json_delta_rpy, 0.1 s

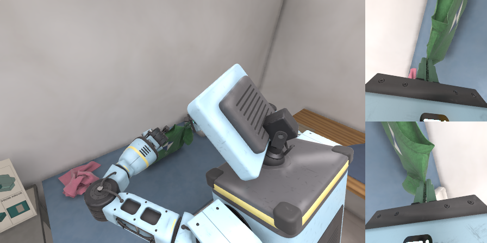R 628 -132 246, 69 10 -72, 72 -9 68, 4. L 625 126 244, 69 -11 -71, -72 -9 -69, 3. Base. Camera -63 443 911, 64 -51 -57, -61 -80 2

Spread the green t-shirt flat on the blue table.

{"right": {"position": {"x": -12.7, "y": -0.4, "z": -10.7}, "rotation": {"roll": -0.2, "pitch": 1.3, "yaw": 0.2}, "grip": 0.06}, "left": {"position": {"x": -13.3, "y": -0.1, "z": -10.6}, "rotation": {"roll": 0.0, "pitch": 1.4, "yaw": 0.0}, "grip": 0.05}}
